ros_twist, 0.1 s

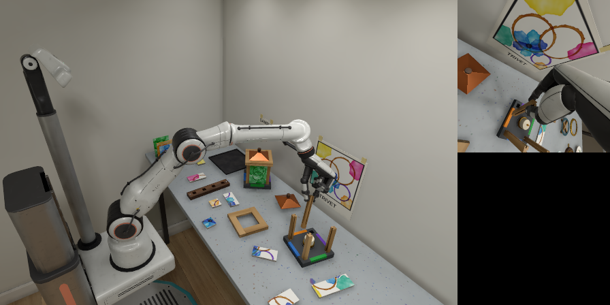R 723 -301 171, -32 -19 -93, 88 -42 -22, 2, tips 22 48 176, 24 79 179, 9 64 89, -14 62 79, -31 60 72. Base. Camera -94 -800 903, 53 68 -51, 80 -60 2

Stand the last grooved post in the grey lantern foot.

twist: {linear: {x: 0.036, y: -0.077, z: -0.044}, angular: {x: 0.03, y: 0.08, z: 0.21}}
gripper: {position: 0.000}
thumb: {thumb_x: 0.000, thumb_y: 0.000, thumb_z: 0.000}
index: {index_x: 0.000, index_y: 0.000, index_z: 0.000}
middle: {middle_x: 0.000, middle_y: 0.000, middle_z: 0.000}
ring: {ring_x: 0.000, ring_y: 0.000, ring_z: 0.000}
little: {little_x: 0.000, little_y: 0.000, little_z: 0.000}
cmd_vel: {linear: {x: 0.000, y: 0.000}, angular: {z: 0.00}}
